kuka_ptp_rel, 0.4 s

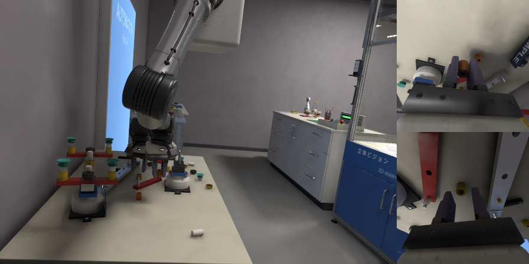R joints 15 31 -84 95 20 -67 -4, 210 -121 50, 0 0 -100, 98 -17 0, 33. L joints 23 34 -104 113 16 -76 18, 128 113 113, 0 0 -100, 98 18 0, 19. Torso joints 692. Base. Camera 134 1086 439, -13 -98 -18, -99 11 10

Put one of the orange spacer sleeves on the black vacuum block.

R: PTP_REL {A1 5.95, A2 1.04, A3 3.70, A4 0.41, A5 7.91, A6 -2.62, A7 -3.19}
L: PTP_REL {A1 -3.48, A2 -10.65, A3 -0.34, A4 2.35, A5 -1.81, A6 -12.59, A7 4.99}
L: GRIP(0.2)
